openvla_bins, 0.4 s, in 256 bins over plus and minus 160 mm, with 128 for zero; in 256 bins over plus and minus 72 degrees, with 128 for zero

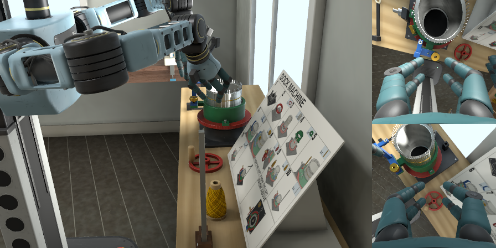R 76 -88 1014, 32 60 73, 82 21 -54, 33, tips 19 -24 131, 19 24 131, -19 24 131, -19 -25 131. L 12 -159 1144, 15 93 35, 27 30 -92, 38, tips 19 27 131, 19 -27 131, -19 -27 131, -19 27 131. Base. Camera 1321, -4 -91 -42

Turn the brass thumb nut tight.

91 113 157 125 124 128 75 128 128 128 128 128 128 128 128 128 128 128 128 138 88 141 122 177 126 86 128 128 128 128 128 128 128 128 128 128 128 128 128 128 128
